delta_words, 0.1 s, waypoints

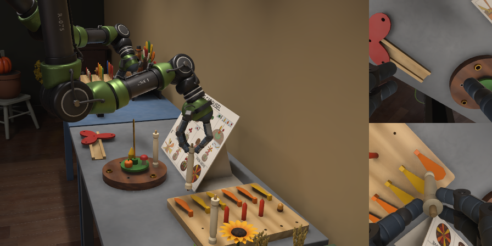R 40 466 1161, -8 100 -5, -96 -6 27, 12, tips 0 -15 145, 12 14 146, -12 15 147. L -221 435 1673, -6 99 -12, 79 -3 -61, 75, tips 0 47 145, 12 -46 147, -12 -45 147. Base. Camera 685, 1 32 95, 100 -3 0

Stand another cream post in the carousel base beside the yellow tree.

R left 45 up 28 away 87 tipaway 4 ccw 19 close 12t500510496i500492497m500492497 L down 1 open 1t500501500i500500500m500501500 B500500500
